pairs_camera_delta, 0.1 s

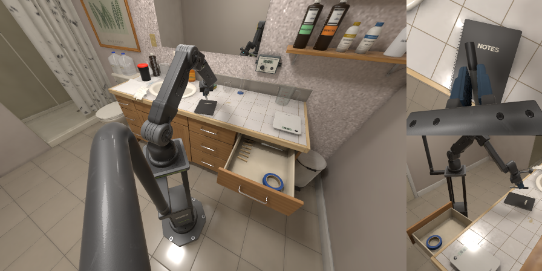R 14 -320 1018, -9 29 95, 99 -11 12, 13. Camera 780, 0 -73 -68

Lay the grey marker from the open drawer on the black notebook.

position x=+5 y=+9 z=+24 rotation rx=+0.5 ry=+0.0 rz=+0.0 grip=-12
